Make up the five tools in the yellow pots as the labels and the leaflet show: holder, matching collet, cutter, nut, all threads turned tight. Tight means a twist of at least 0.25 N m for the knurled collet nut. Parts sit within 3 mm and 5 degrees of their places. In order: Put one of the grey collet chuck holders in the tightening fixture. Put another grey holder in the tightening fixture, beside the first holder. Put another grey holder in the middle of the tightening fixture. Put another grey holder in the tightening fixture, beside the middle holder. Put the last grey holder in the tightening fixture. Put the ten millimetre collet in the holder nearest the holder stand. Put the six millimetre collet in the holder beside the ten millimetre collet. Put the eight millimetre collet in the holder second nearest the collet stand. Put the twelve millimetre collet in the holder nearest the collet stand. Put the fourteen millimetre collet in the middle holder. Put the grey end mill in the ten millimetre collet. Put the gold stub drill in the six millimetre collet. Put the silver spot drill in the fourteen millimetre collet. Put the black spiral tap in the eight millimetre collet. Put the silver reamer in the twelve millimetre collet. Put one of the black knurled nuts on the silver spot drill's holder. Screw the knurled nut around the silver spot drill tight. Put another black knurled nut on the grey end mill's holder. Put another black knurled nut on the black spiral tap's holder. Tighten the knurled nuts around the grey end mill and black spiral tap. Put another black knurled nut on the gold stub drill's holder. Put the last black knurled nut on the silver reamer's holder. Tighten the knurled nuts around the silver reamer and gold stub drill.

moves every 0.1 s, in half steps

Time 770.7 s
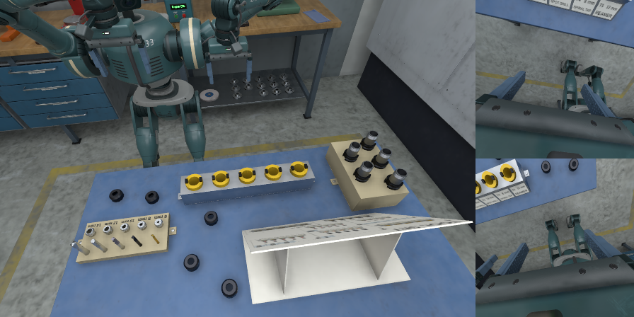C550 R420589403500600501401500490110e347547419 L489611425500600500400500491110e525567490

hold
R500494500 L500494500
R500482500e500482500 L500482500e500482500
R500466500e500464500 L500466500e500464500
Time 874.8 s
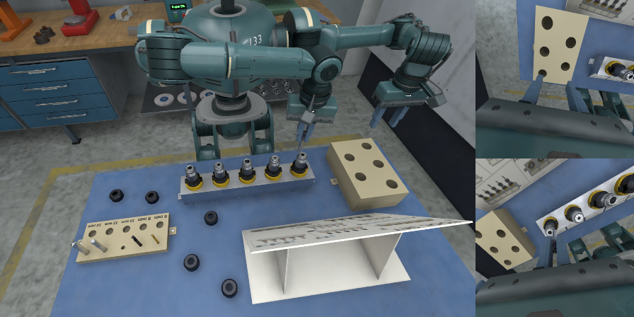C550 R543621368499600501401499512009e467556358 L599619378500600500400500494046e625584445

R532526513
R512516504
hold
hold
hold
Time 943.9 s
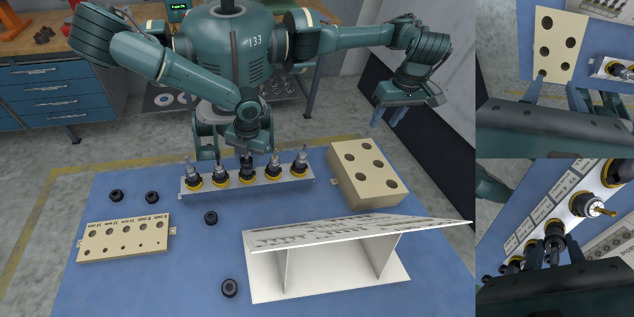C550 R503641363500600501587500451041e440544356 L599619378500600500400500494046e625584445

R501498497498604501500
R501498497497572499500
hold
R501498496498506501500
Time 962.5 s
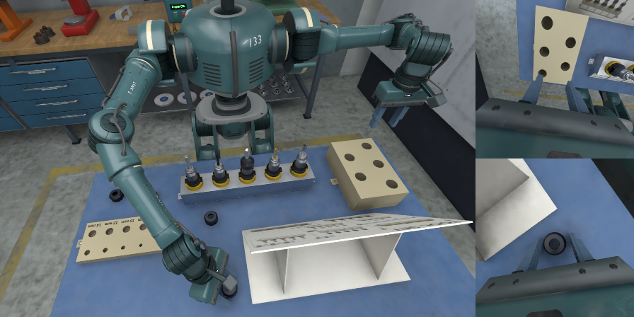C550 R492674285542590488474499403056e427591345 L599619378500600500400500494046e625584445

hold
hold
hold
hold
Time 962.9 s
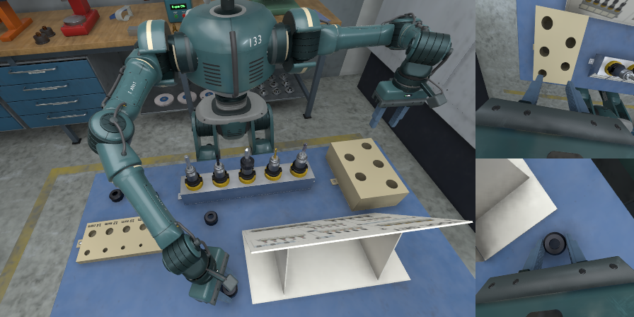C550 R492674285542590488474499403041e427591345 L599619378500600500400500494046e625584445

hold
R500484500500498500500
R501458502500494500500
R500428506500488500500
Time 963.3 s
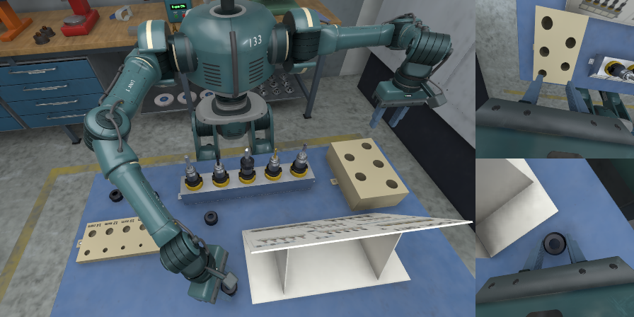C550 R492668285542590490477499403041e426588345 L599619378500600500400500494046e625584445

R498406518500480500500
R497400535502476499500
R492404551502474499500
R489416569502474499500
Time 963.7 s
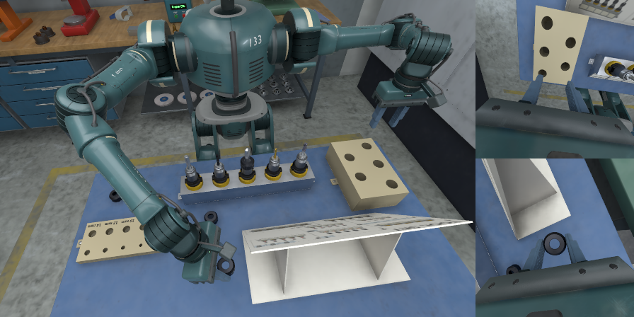C550 R490647293543590497495499400041e418576346 L599619378499600500400499494046e625584445

R488432584500476500500e447440524
R488444595500476500500e446444529
R492454602502476499500
R502460605503476501500
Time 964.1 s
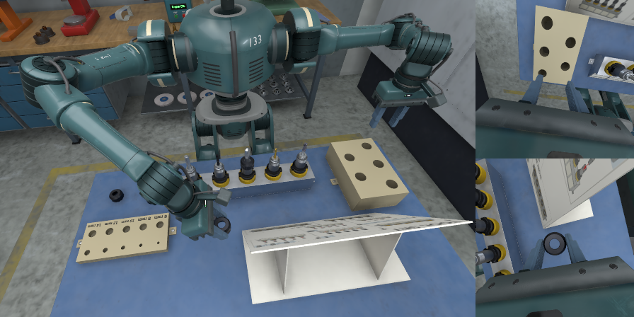C550 R488636314543590505512499401041e407564352 L599619378499600500400499494046e625584445

R518462604503474501500
R537462597502474499500
R553464590502474499500
R569468580502476499500
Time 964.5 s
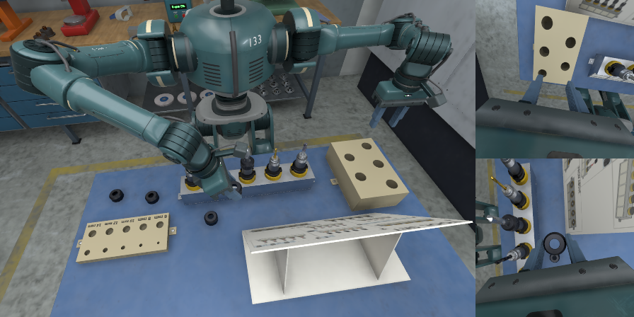C550 R497628334541590513531500405041e406558355 L599619378500600500400500494046e625584445

R579474572500478500500
R586476566500478500500
R588476561500478500500
R587476559502478499500
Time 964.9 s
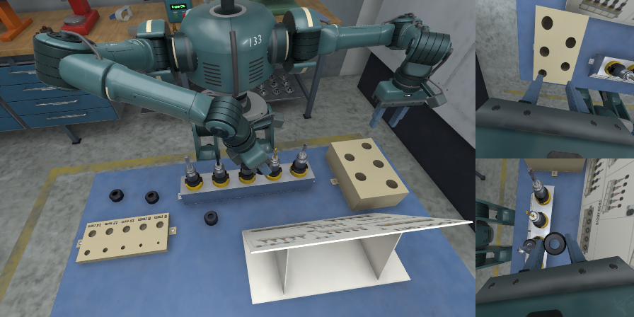C550 R513623346538590519544500410041e421554352 L599619378500600500400500494046e625584445

R588476561502478499500
R587476559499478498500
R584478556499478498500
R580484555500478500500
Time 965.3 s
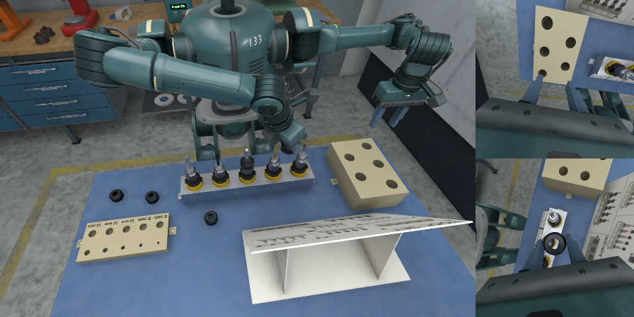C550 R534618361534590526560500420041e439552352 L599619378500600500400500494046e625584445

R577492554500476500500
R564504546499478498500
R542518530499486498500
R522520514500492500500
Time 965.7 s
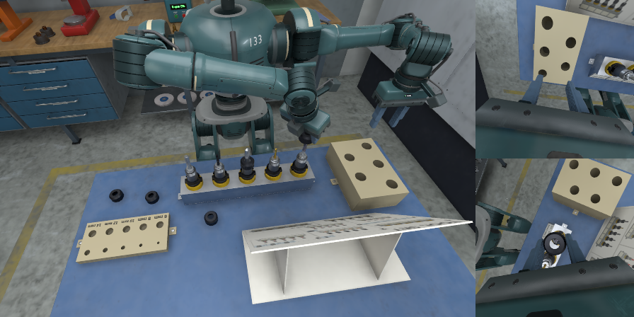C550 R545620369531590530571500429041e454555353 L599619378500600500400500494046e625584445

R508510504
hold
hold
hold
hold
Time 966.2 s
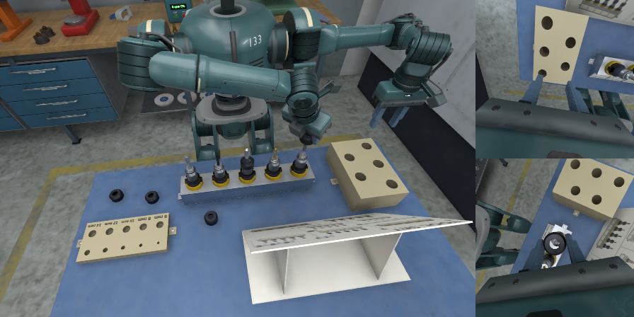C550 R546620370530590531571500430041e455556353 L599619378500600500400500494046e625584445

R500518500
R500536500
R500546500
R500548500
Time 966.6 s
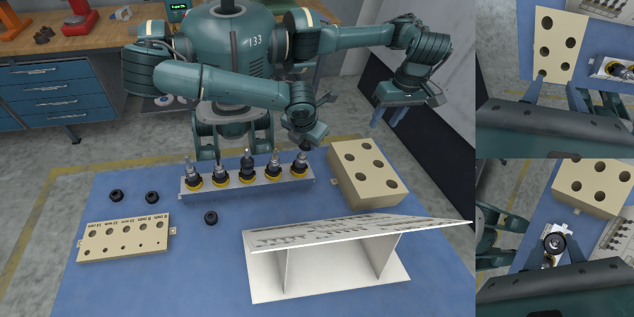C550 R546627369530590531571500430041e456559352 L599619378500600500400500494046e625584445

R500548500
R500544500
R500536500
R500528500
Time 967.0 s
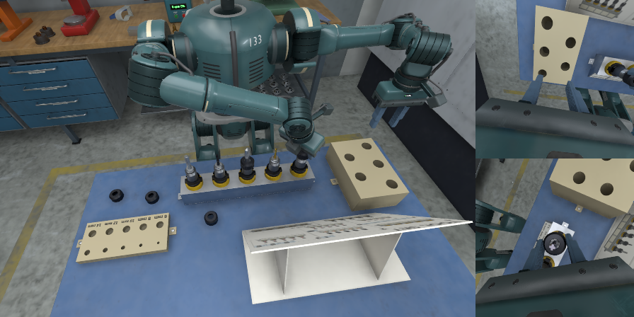C550 R546636370530590531571500430041e458563351 L599619378500600500400500494046e625584445

R500520500
R500518500
hold
R500506500
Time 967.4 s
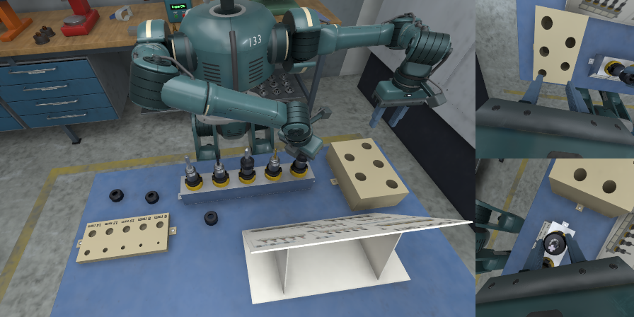C550 R546639370531590531571500430041e458565351 L599619378500600500400500494046e625584445

hold
hold
hold
R500500500500500500500
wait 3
R502500499500500500515
hold
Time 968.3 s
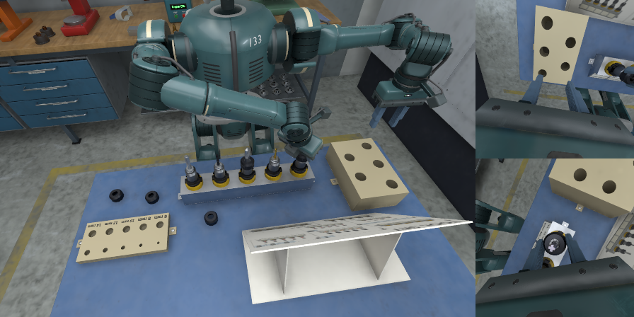C550 R546639370531590531571499430044e458565351 L599619378500600500400500494046e625584445

hold
hold
R498492501
R500468500
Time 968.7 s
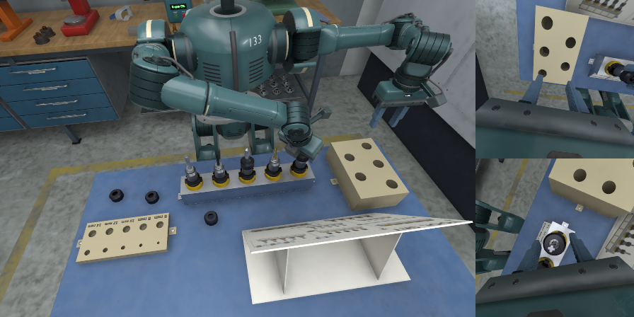C550 R546639370531590531571500430056e458564351 L599619378500600500400500494046e625584445

R500442500
R500424500
R490426495501494502500
R466450482499478503500
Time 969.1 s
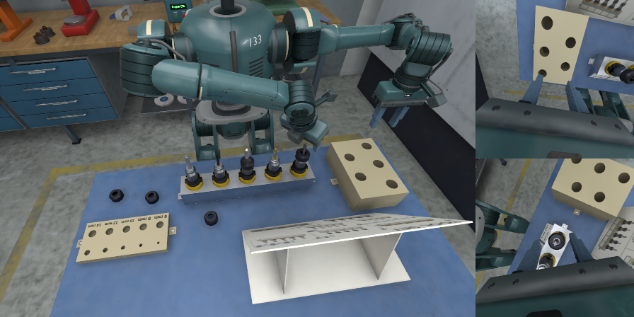C550 R545625369530590531572500431056e455558352 L599619378500600500400500494046e625584445

R442478467497458503500
R429500458495440504500
R424510456493432504500
R421516455491434505500
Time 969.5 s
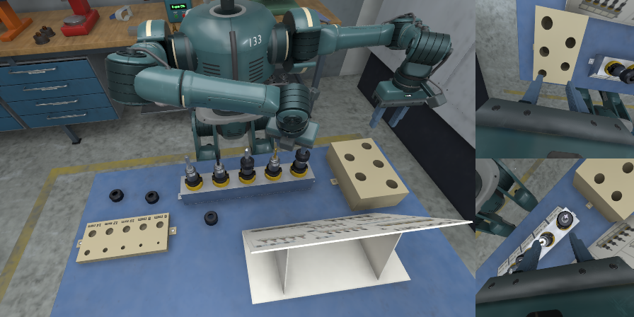C550 R531623361515592536593499464056e449561349 L599619378500600500400500494046e625584445

R416518450491438505500
R409520444492436503500
R404520440492432501500
R406522439492430501500
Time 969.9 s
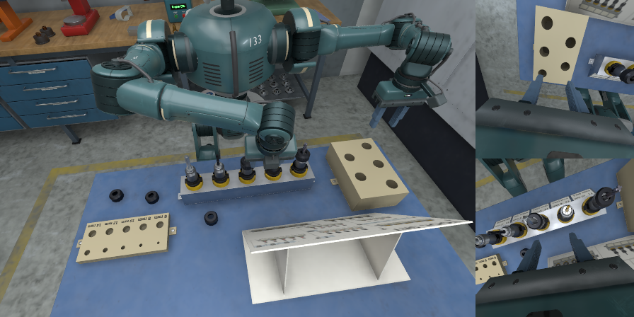C550 R512627349497594533599499511056e441565347 L599619378499600500400500494046e625584445

R403522438491428499500
R402522440491428497500
R402522447492428496500
R397524459492424496500
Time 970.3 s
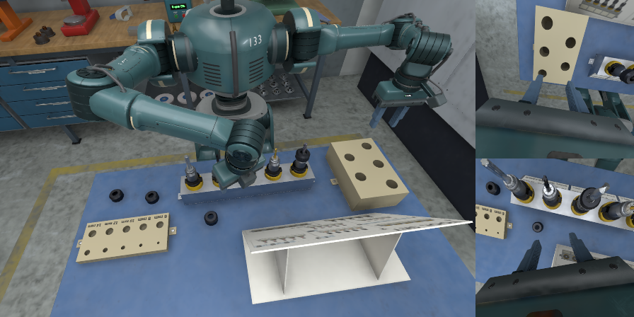C550 R494631338486596523584500555056e428567346 L599619378499600500400499494046e625584445

R396524474494422494500
R393524490496422493500e400500523
R394526506496424493500
R400524521497426492500
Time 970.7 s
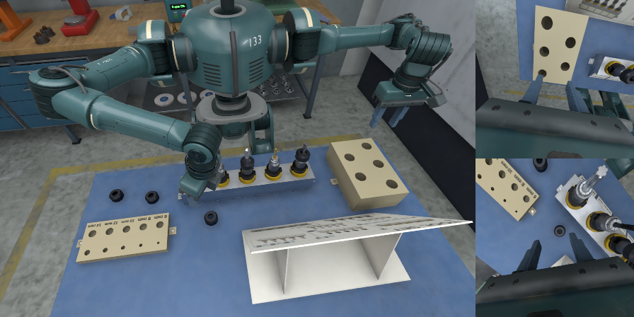C550 R471636333482598508541500591056e408568351 L599619378499600500400499494046e625584445

R400524534499426492500
R401524540501428491500
R404524541501430491500
R407526542503430491500
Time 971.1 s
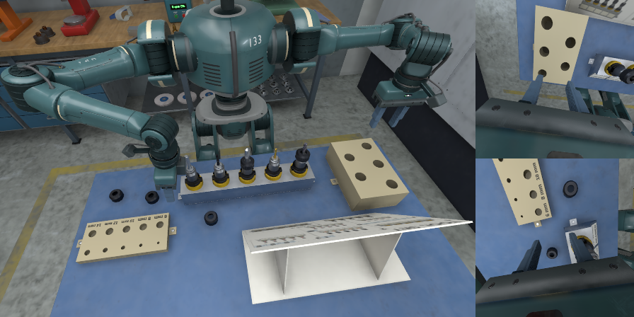C550 R447642341488599497481500598056e383573365 L599619378499600500400499494046e625584445

R408532541504426492500
R416542539506422494500
R425556536508418493500
R441572531508420493500e463526572
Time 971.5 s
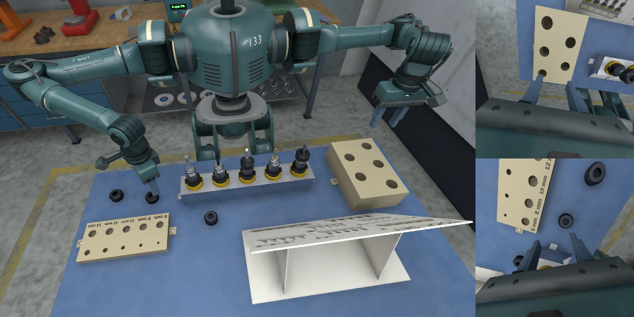C550 R429651349497600496431500572056e366582386 L599619378499600500400499494046e625584445

R459578522507430496500
R479566511506448498500
R491546505504468499500
R498520501502486499500
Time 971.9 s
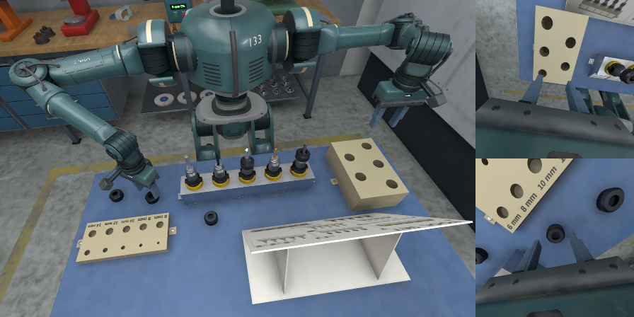C550 R423665353500600500408500540056e363585391 L599619378500600500400500494046e625584445

hold
hold
hold
hold
R500518500
